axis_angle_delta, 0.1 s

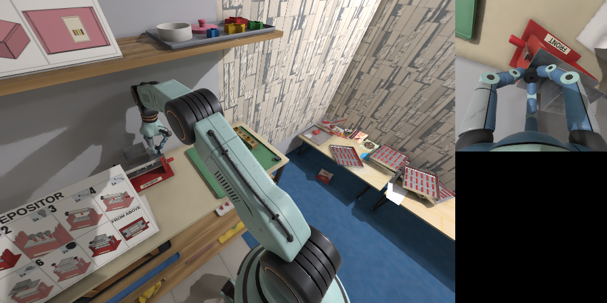R 647 16 996, 1 15 -99, 18 97 15, 20, tips 0 -19 145, 18 8 146, -12 9 144. Base. Camera 29 154 1543, 49 -48 -73, -69 -72 0

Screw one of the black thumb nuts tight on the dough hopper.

position: 0.0 0.0 0.1; rotation: 0.00 0.00 -1.00 2.5; gripper: 0.5; thumb: 0.0 2.3 -1.2; index: -3.1 -1.5 -2.1; middle: 2.2 -1.5 -1.6
